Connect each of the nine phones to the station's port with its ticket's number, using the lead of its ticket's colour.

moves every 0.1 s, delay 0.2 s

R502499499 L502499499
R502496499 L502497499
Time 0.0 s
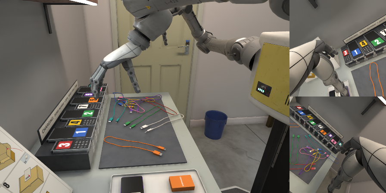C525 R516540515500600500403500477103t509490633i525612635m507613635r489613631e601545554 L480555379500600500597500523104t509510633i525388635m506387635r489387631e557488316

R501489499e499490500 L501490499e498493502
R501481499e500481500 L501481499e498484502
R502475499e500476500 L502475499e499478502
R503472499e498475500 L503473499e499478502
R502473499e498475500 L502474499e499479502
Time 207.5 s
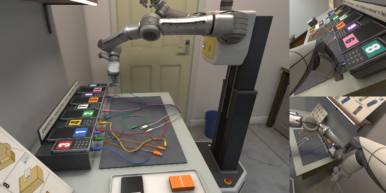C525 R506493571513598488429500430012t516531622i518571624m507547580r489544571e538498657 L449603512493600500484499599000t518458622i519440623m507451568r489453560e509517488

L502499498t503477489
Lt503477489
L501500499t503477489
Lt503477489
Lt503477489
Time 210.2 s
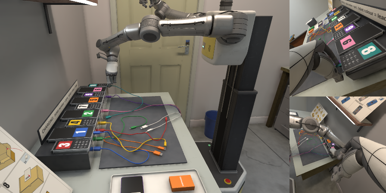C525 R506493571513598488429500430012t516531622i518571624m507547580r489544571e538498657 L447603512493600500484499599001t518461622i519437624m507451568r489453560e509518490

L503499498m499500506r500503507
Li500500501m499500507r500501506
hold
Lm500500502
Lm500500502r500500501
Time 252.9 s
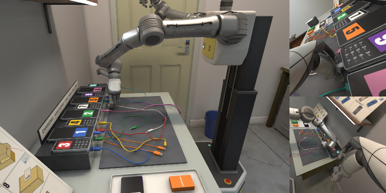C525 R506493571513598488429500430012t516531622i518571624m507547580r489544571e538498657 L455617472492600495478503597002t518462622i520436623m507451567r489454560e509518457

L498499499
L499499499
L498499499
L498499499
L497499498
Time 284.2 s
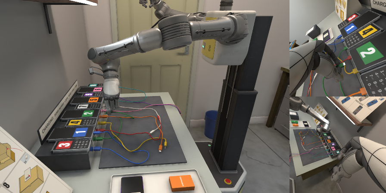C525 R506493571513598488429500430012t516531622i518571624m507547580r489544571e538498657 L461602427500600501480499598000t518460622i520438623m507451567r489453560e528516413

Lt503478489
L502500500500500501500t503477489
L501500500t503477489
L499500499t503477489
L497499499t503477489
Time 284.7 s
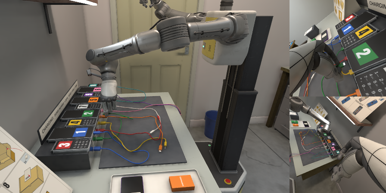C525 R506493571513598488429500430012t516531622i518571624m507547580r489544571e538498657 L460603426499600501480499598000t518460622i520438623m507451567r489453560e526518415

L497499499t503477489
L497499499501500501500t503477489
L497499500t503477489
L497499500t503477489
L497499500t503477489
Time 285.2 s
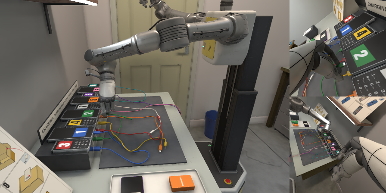C525 R506493571513598488429500430012t516531622i518571624m507547580r489544571e538498657 L457603426498600502480498598000t518460622i520438623m507451567r489453560e526518416

L498499500t503477489
L498499500t503477489
L498499500t503477489
L497499500t503477489
L497499500t503477489
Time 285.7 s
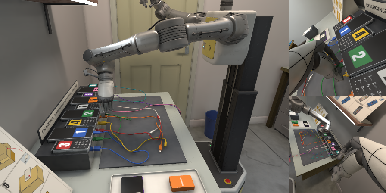C525 R506493571513598488429500430012t516531622i518571624m507547580r489544571e538498657 L456603426498600502480498598000t518460622i520438623m507451567r489453560e525519417

L496499500t503477489
L495499499
hold
L501500500
hold
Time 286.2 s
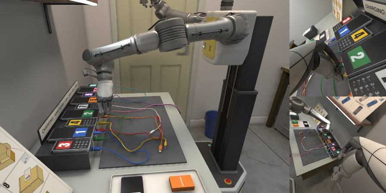C525 R507493571513598488429500430012t516531622i518571624m507547580r489544571e538498657 L455603426498600502480498598000t518460622i520438623m507451567r489453560e524519418

hold
hold
hold
hold
hold
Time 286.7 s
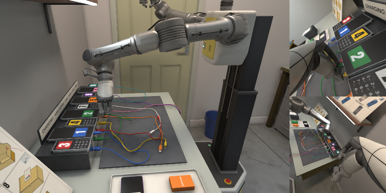C525 R506493571513598488429500430012t516531622i518571624m507547580r489544571e538498657 L455603426498600502480498598000t518460622i520438623m507451567r489453560e524519417

L498499500
L497499500
L496499499
L494499499
L494499499
L494500500
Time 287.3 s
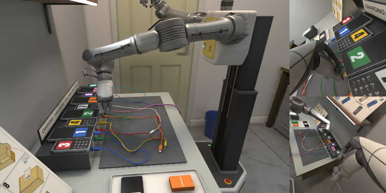C525 R507492571512598488429500430012t516531622i518571624m507547580r489544571e538498657 L455603426498600502480498598000t518460622i520438623m507451567r489453560e524519418

L496500500
hold
hold
hold
L499499500t502487495i501513494
L500499500t500499500i500501500
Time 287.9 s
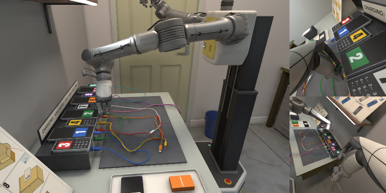C525 R507493571513598488429500430012t516531622i518571624m507547580r489544571e538498657 L454603426498600502480498598000t518460622i520438623m507451567r489453560e524519419

Lt500501500i501500500
L501500500i501499500
Lt500501499
Lt500501500i500499499
Lt499504500i500496499
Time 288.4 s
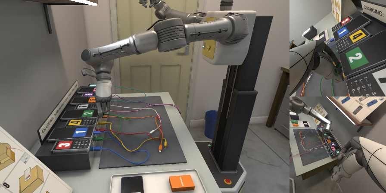C525 R506493571513598488429500430012t516531622i518571624m507547580r489544571e538498657 L454603426498600502480498598002t518462622i520436624m507451567r489453560e524519418

Lt499505500i499494499m500501505r500502505
Lt499504500i498496500m500501506r500503507
L502499500m500500506r500503507
Lm500500507r500501506
hold
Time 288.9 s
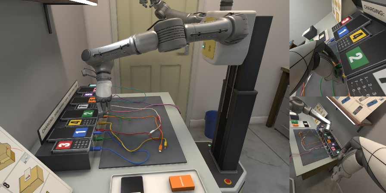C525 R506493571513598488429500430012t516531622i518571624m507547580r489544571e538498657 L454603426498600502480498598009t517467622i518431623m507452573r489456566e524519418

Lm500501505r500500503
hold
L504493500
L509483500
L520476499500498500500
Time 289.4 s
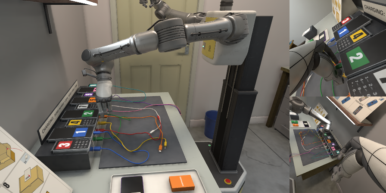C525 R506493571513598488429500430012t516531622i518571624m507547580r489544571e538498657 L454603426498600502480498598009t517467622i518431623m507453580r489456571e524519418

L534474497500493499500
L544479490500486499500
L549489480500478499500
L552496473500473499500
L552499471500471498500
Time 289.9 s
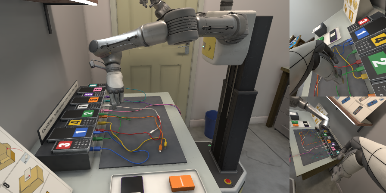C525 R506493571513598488429500430012t516531622i518571624m507547580r489544571e538498657 L470592423497600501467498594009t517467622i518431623m507453580r489456571e531511409

L552500471500472498500
L552500471500472498500
L552504472500471498500
L551511473500470498500
L545521476501471498500
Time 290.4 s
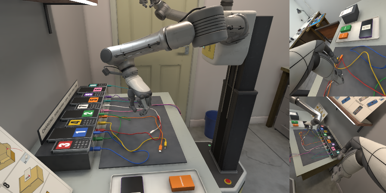C525 R506493571513598488429500430012t516531622i518571624m507547580r489544571e538498657 L497592408498600500424499565009t517467622i518431623m507453580r489456571e548510394

L535530481501473498500
L524532487500478499500
L516526491500484499500
L510516496500490500500
L506506499
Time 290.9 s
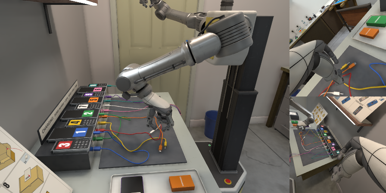C525 R506493571513598488429500430012t516531622i518571624m507547580r489544571e538498657 L515605398500600500403500524009t517467622i518431623m507453580r489456571e561515385

hold
hold
hold
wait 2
L500499502
hold
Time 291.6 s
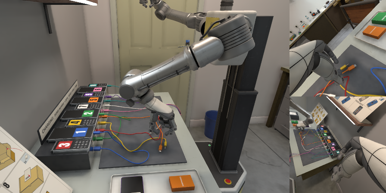C525 R506493571513598488429500430012t516531622i518571624m507547580r489544571e538498657 L517608397500600500402500518009t517467622i518431623m507453580r489456571e562517385

hold
hold
L499506495499500499500
L498514489498500498500
L498520487497501497500
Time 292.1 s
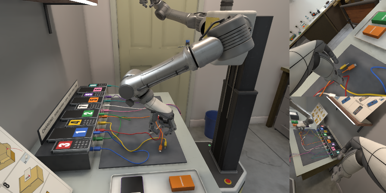C525 R506493571513598488429500430012t516531622i518571624m507547580r489544571e538498657 L517608397500600500402500519009t517467622i518431623m507453580r489456571e562517385

L499523489497501498500
L500520494
L501513498
L502506500
hold
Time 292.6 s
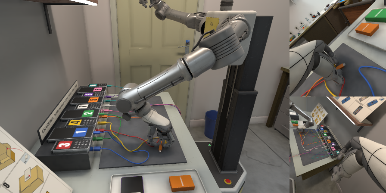C525 R506493571513598488429500430012t516531622i518571624m507547580r489544571e538498657 L516619391504600496402505519009t517467622i518431623m507453580r489456571e557524387

hold
Li500499502
Lt500499500i500500501
Lt500496500i500503501
Li500504501
L501500501t500496501
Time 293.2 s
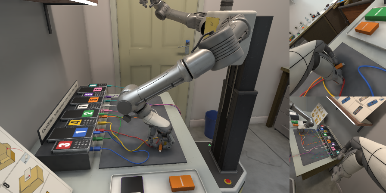C525 R506493571513598488429500430012t516531622i518571624m507547580r489544571e538498657 L516620391504600496402505519008t517467622i519433623m507453580r489456571e557525388

Lt500496501i500504501
Lt501496500i500502500
Lt501495498i501505498
Lt502485494i503515492m500500497r500500497
Lt503477490i505522487
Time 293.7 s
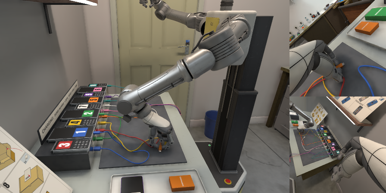C525 R506493571513598488429500430012t516531622i518571624m507547580r489544571e538498657 L516620391504600496402504519001t518462623i519437624m507453580r489456571e557525388

Lt503476489i505523486m500500496r500500497
Lt503476489m500500497r500500497
Lt503476489m500500497r500500497
Lt503476489m500500497r500500497
Lt503476489m500500497r500499497
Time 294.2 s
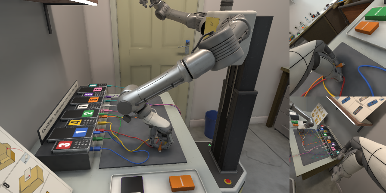C525 R506493571513598488429500430012t516531622i518571624m507547580r489544571e538498657 L516620391504600496402504519000t518461622i519439623m507453575r489456567e557525388

Lt503476489m500500497r500499497
L501495501t503476489m500500497r500499497
L501491501t503476489m500500497
L501486501t503476489m500499498r500499498
L501484501t503476489m500499498e499490500
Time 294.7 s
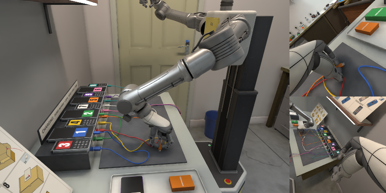C525 R506493571513598488429500430012t516531622i518571624m507547580r489544571e538498657 L516619391504600496402504519000t518461622i519439623m507453570r489455562e557525387

L501489500t503476489m500499499r500499499
Lt503476489
Lt503476489
L501499501t503476489
Lt503476489
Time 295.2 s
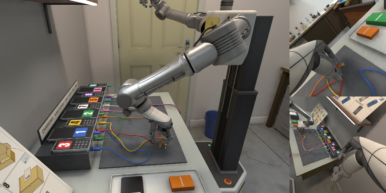C525 R506493571513598488429500430012t516531622i518571624m507547580r489544571e538498657 L516615391504600496402504519000t518461622i519439623m507452568r489454560e558521387

L501498501t503476489
L498490505500503500500t503476489
L494480510500507500500t503476489
L490469515500510501500t503476489
L487460519499513501500t503476489
L486455522499515501500t503476489
